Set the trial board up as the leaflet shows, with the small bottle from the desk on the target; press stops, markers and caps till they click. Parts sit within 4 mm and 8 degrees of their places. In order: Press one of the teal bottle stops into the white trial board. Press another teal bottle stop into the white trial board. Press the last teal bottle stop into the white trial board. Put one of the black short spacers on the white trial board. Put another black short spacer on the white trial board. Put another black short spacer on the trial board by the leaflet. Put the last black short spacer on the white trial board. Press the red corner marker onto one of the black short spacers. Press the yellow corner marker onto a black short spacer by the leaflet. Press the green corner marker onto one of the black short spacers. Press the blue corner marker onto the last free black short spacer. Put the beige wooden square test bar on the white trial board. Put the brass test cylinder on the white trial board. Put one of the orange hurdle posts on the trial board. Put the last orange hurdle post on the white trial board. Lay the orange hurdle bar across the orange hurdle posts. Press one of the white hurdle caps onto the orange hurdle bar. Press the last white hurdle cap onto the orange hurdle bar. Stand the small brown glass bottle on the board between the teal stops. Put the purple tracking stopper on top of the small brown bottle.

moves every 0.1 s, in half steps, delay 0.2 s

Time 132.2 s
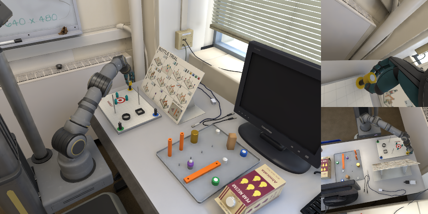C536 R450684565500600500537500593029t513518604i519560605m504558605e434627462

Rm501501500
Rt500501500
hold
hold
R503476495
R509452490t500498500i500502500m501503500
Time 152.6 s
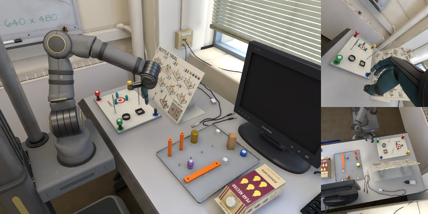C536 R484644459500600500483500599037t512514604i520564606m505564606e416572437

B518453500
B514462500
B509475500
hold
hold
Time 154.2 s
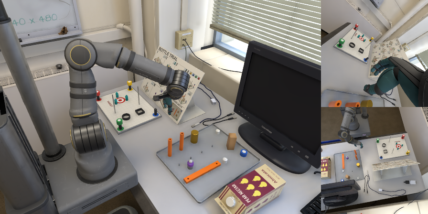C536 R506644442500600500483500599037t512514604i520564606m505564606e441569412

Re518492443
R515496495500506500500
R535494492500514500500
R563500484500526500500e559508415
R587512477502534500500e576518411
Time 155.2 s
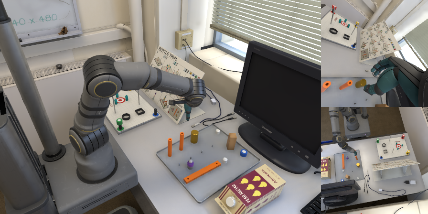C536 R528649436499600500515500599037t512514604i520564606m505564606e462571379

R611550464500544498500
R611546466500546498500
R610544470499546498500
R610544477499546498500
R612550485499544498500
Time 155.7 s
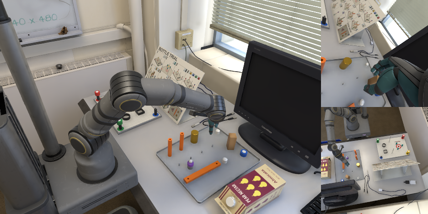C536 R554661428499600501549500587037t512514604i520564606m505564606e477580376

R612558495500544498500
R608564505500542498500
R600570511499540498500
R591574515499536498500
R567570512499526496500
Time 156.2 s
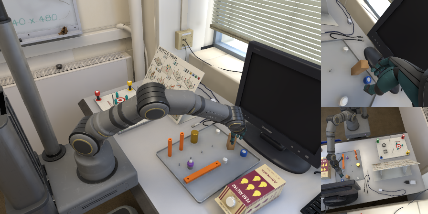C536 R579675426498600501576501565037t512514604i520564606m505564606e493594384

R537560507501514496500
R516536502
R504516499
R502500499
hold
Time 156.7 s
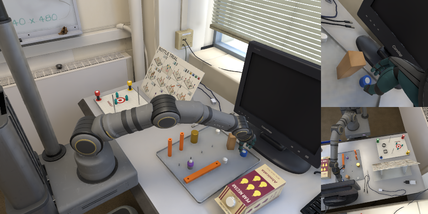C536 R591689428499600500585500553037t512514604i520564606m505564606e501610393

hold
hold
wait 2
R500512500
R500522500
R500530500
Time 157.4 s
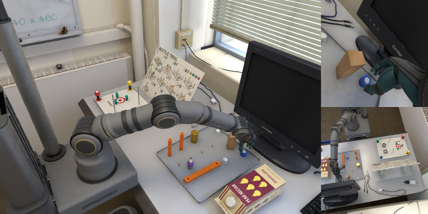C536 R591689428500600500585500553037t512514604i520564606m505564606e501610393

R500526500t500503500i500496500m500497500
R500520500t500505500i500493500m500494500
R500512500t500505500
Rt500505500i500495500m500495500
Rt500502500m500499500
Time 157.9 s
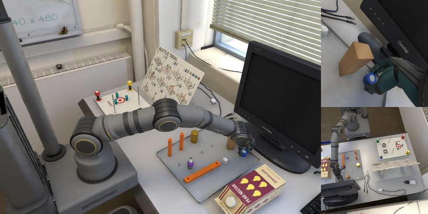C536 R591695428500600500585500553030t512517605i520560606m505560606e502613393

Rt501514497i499491498m500493498
Rt503527490i498485495m500487494
Rt503529488i498484494m500486493
Rt503523492i498487496m500490496
Rt502520494
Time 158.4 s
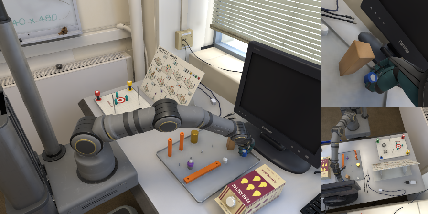C536 R591695428500600500585500553022t512522604i520556605m505556605e502614393

Rt502517495i498490497m499492497
R498498500t502513497i499492498m500494499
Rt502509498i499494498m500496499
Rt501507499i499495499m500497500
Rt501506499i499496499m500498499
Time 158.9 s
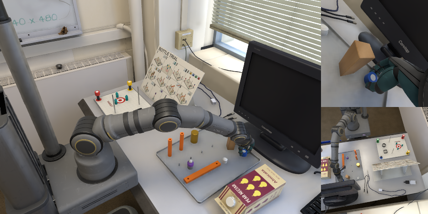C536 R591695428500600500585500553022t512521604i521556605m505556605e502614393

Rt501505499
Rt501504500i499497500m500499500
R500486500t501504499
R500464500t501507499i499496499m500498500
R498436501t501506499m500498499
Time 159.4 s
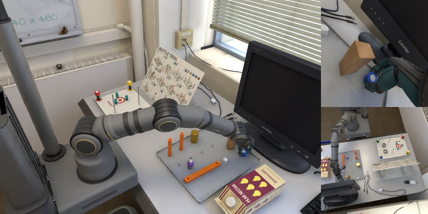C536 R590695428500600500585500553024t513519605i520556606m505556605e502613393

R491416504t500504499i500497499m500499499
R477404509
R459402517m500499500
R440406527t501509498i499495499m500497499
R424414536t501513497i499493498m500495499
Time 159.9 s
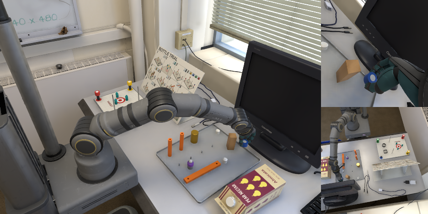C536 R588678429500600500585499553024t513519605i520556606m505556605e498603393

R410430543t501514497
R401450547
R395480551t502512497
R395512555t502510498
R396534558t501508499i499495499m500497499
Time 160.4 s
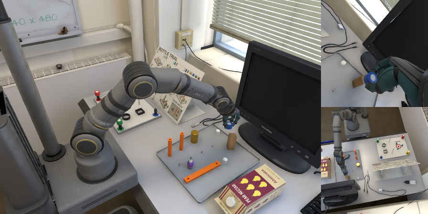C536 R568662439501600500585499553023t512521604i521556605m505556605e483583396

R399542561t501507499
R401538563t501506499i499496499m500498499
R400530567t501505499i499497499m500499499
R398520568t501504499
R399512573t501503499
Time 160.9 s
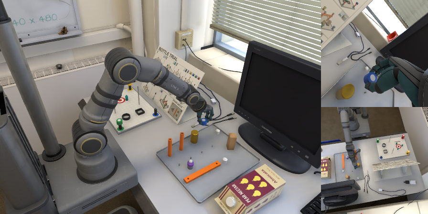C536 R544669453500600500585499553024t513520605i520556606m505556605e471575403

R400508575t501506499m500499500
R401506580t501510498i499495499m500497500
R403506580t501515497i499493499m500495499
R407506583t501517496i499491498m500493498
R408508585t501514497i499491498m500494498
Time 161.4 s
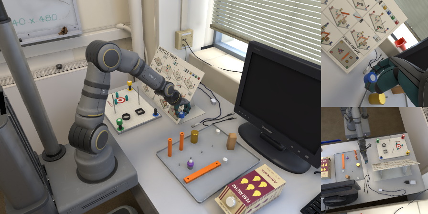C536 R521672470500600501585500553023t513520604i520556605m505556605e455574417

R410510588t501510497i499493498m500496498
R412510588t501507499i499494499m500497499
R416512587t500505499i499496499m500498499
R430516572t500504499m500499500
R451526550t500504499i499497499
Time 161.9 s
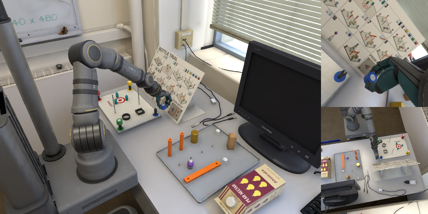C536 R500674491500600500585500553023t513520605i521556606m505556605e437578429

R475526527t501503499
Rm500499500
R498504501t501506499
R500500498t501510498i499495499m500497499
Rt501513497i499494498m500496498
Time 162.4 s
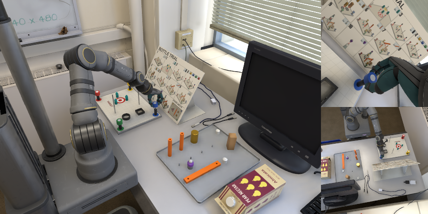C536 R491679500500600500585500553024t513519604i520556606m505556606e430585435

hold
Rt501510498
Rt501511498
Rt501513497i499492498m500495498
Rt501514496
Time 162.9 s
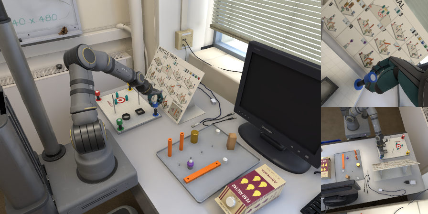C536 R491679500500600500585500553023t513520604i520556605m506556605e430585435

Rt501513497
Rt501512497i499493498m499496499
hold
Rt501511498
R502498499t501510498m500496499
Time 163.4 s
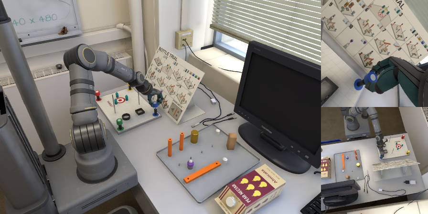C536 R491679500500600500585500553023t513521604i520556605m505556605e430585435

Ri499494499
Rt502510498m500497499
Rt501508498i499495499
Rt501507499m500498500
Rt501505499i499496499
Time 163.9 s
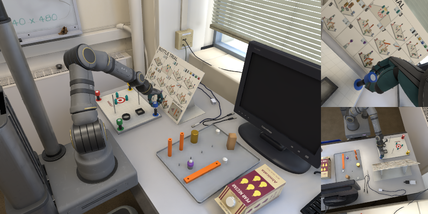C536 R491679500500600500585500553023t513521604i520556606m505556605e430585435

R502500499m500499500
R503506497t501504499i500497499
R503512497
R501516496
R500514498t501508499i499496499m500498499
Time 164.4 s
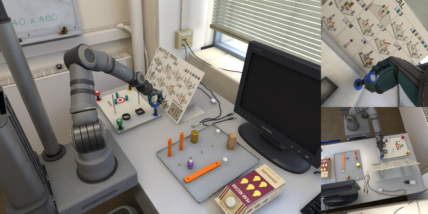C536 R491680499500600500585500553024t513520604i520556606m505556606e430585435

R500510498t501512498i499494499m500496499
Rt501513497i499493498m500496498
Rt501511497
Rt500508498i499494498
Rt501506499i499495499m500498499
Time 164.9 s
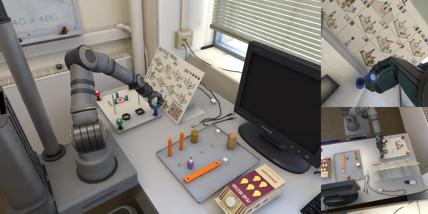C536 R491682499500600500585500553022t513521604i521556606m505556605e430586437

hold
Rt501509498i499494499m500496499
hold
Rm500497499
Rt501507498
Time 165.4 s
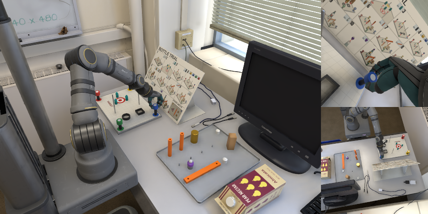C536 R491682499500600500585500553023t513521604i521556606m505556605e430586437

Rt501506499i499495499
R502500499t501509498i498494498
R502504499t502520494i498488496m500491497
R502508499t504532487i497482494m500486494
R502514499t505536484i497480493m500484493
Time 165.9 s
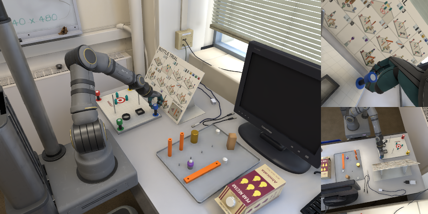C536 R491682499500600500585500553023t513521604i520556606m505556605e430586437

R500516498m499484493
R500520498i497480492
R500524498t505535483
R500524498
R500522498
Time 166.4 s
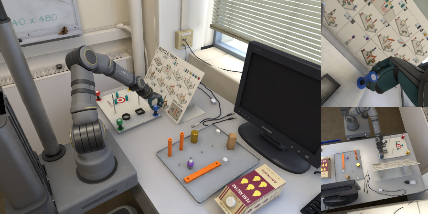C536 R491685499500600501585499553020t512522604i521555605m504554605e430587438

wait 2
R500512498
R500502498
R500496498
R500490498
R500490498t505535484m501484492
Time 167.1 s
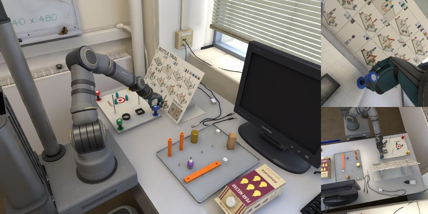C536 R491685499500600501585499553020t511522604i522554605m503554604e430588438

hold
hold
R500494500t502519494i497490497m500491496
R500496500t499500500i499500500m499500500
R500498500t500499500i500501500m499501500
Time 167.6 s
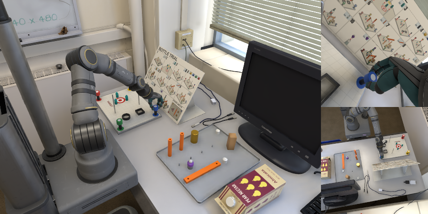C536 R491684499500600500585500553020t512522604i522554605m505554605e430587438

Rt500499500i501502500m499501500
Rt500499500i500502500m499502500
Rt500498500i500502500m499502500
Rt501493500i499507500m500509500
Rt501494500m501508500
Rt501497500i499505500m501505500
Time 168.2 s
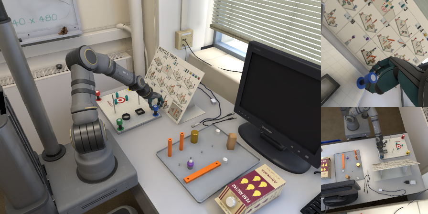C536 R491684499500600500585500553027t511518604i522558605m504557605e430587438

Rm501501500
R501496496
R503476495
R511456488500502500500t500498500i499503500m501502500
R535450465500508500500
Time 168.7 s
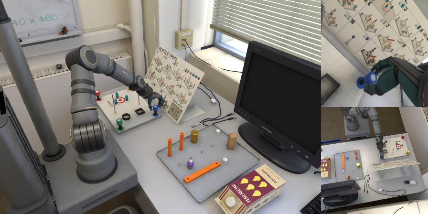C536 R491684499500600500585500553038t512514604i521564605m505564606e430587438

R560458438500514500500m500502500
R578468420500518500500i500501500
R586476413500520500500
R590482412500520502500
R594484415500520502500
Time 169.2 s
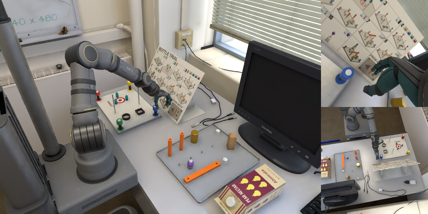C536 R502674488500600501589499545042t512512604i520567605m505566606e433580431

R595484418500520500500
R596484422498520500500
R600484425498520500500
R604486426500520500500
R605490428500520500500
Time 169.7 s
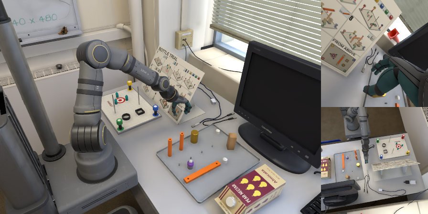C536 R524670468500600500595500530042t512512604i520567605m505566606e445577426

R606492432500520498500
R607496437500520498500
R611500440500520500500
R612504442500520500500
R613506446500520500500
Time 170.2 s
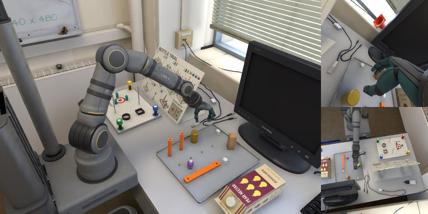C536 R549669452500600500599500514042t512512604i520567605m505566606e459579423

R610508450500520498500
R605512455500518498500
R578522467500514498500
R550528481500508498500
R522522493500504498500
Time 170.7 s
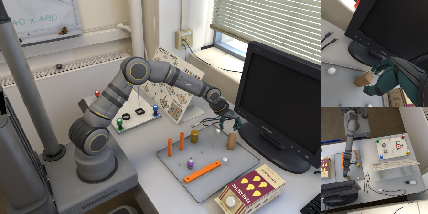C536 R574671440499600500600501499042t512512604i520567605m505566606e477589423

hold
hold
hold
hold
hold
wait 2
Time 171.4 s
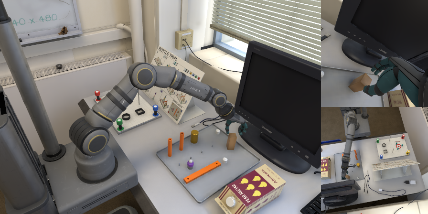C536 R579674439500600500600500496042t512512604i520567605m505566606e482595423

hold
R498500500
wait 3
R500516500
R500534502
R498546501
R500542500t501503500i500497500m500497500
R500530498t501505500i500495500m500495500
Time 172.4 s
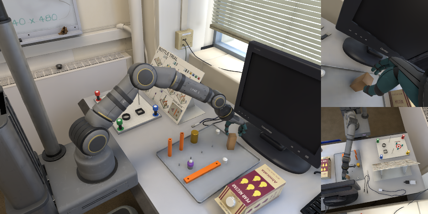C536 R578677439500600500600500496042t512512604i520567605m505566606e483596424

R500516498i500495500m500494500
R500506500t500505500i500495500m500494500
R500502500t500504500i500494500m500495500
Rt500504500
Rt500501500m500499500
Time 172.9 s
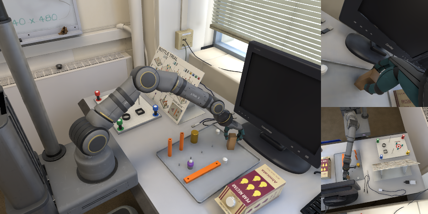C536 R578684439500600500600500496032t513517604i520561605m505560606e484599425

Rt501514497i499494498m500493497
R500496500t502527491i499487496m500487494
R496476501t503532487i498485495m500484493
R488452507500498500500t503529488m499486494
R462436524500492500500t503528489m499485494
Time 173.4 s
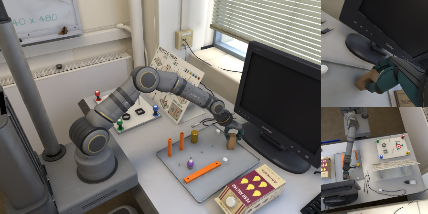C536 R578683439500600500600500496025t513520604i520557605m506557605e484599425

R435434542500486500500t502525491i499486496m499486495
R415438556500482500500t502522493i499488497m500488496
R408444561500482500500t501517495i499491498m499490497
R403446563500482502500t501513497i499493498m499493498
R401448563500480502500t500509498i499495498m499494498
